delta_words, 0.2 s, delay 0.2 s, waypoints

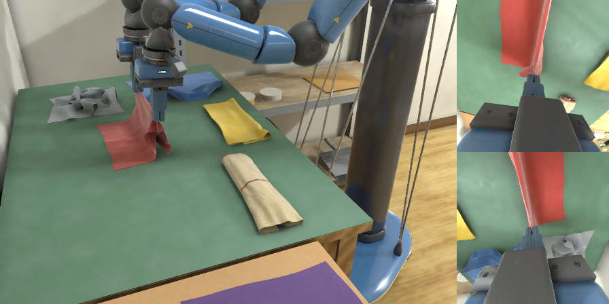R -242 404 1038, -10 99 -5, -91 -11 -40, 3. L -164 404 864, -11 99 -4, 91 12 40, 2. Base. Camera 1312, -1 50 86, 100 2 0

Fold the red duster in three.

R right 0 tipaway 0 open 3 L left 1 tipaway 0 close 2 B500501500
